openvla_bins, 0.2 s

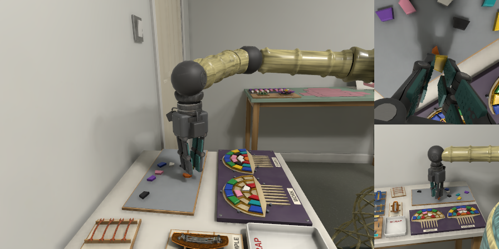R 12 108 620, 3 96 29, 89 -16 44, 17. Camera 338, -4 -96 -29

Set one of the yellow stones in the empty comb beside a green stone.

155 127 123 124 55 107 31
